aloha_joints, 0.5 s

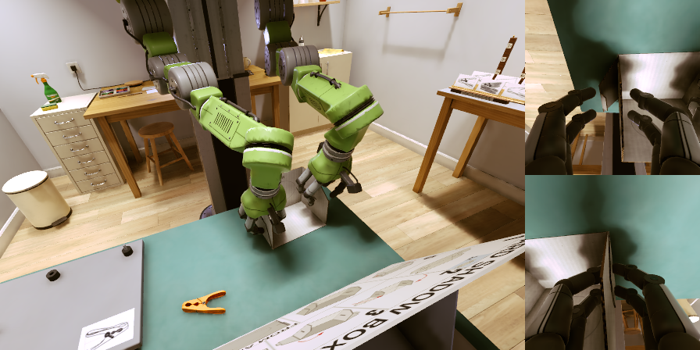R joints -13 38 38 11 53 -133 151, 567 -70 36, -32 0 -95, 1 -100 0, 0, tips 18 -9 144, 18 6 145, -18 8 144, -18 -7 146. L joints -10 34 46 11 61 -144 159, 563 95 71, -33 0 -94, 2 -100 0, 48, tips 18 32 147, 18 -32 147, -18 -32 146, -18 32 146. Torso joints 631. Base. Camera 975 -194 467, -78 27 -56, 37 93 -7
[-0.179, 0.598, 0.807, 0.199, 1.059, -2.511, 2.774, 0.38, 0.018, 0.032, 0.147, 0.018, -0.032, 0.147, -0.018, -0.032, 0.146, -0.018, 0.032, 0.146, -0.225, 0.665, 0.667, 0.183, 0.918, -2.313, 2.644, 0.00, 0.018, -0.009, 0.144, 0.018, 0.006, 0.145, -0.018, 0.008, 0.144, -0.018, -0.007, 0.146, 0.631, 0.000, 0.000, 0.000]

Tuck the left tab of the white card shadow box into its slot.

[-0.182, 0.586, 0.706, 0.289, 1.000, -2.439, 2.720, 0.25, 0.018, 0.023, 0.147, 0.018, -0.023, 0.147, -0.018, -0.024, 0.146, -0.018, 0.023, 0.146, -0.225, 0.665, 0.687, 0.161, 0.916, -2.309, 2.641, 0.00, 0.018, -0.001, 0.140, 0.018, -0.013, 0.135, -0.018, -0.007, 0.136, -0.018, 0.014, 0.134, 0.628, 0.000, 0.000, 0.000]
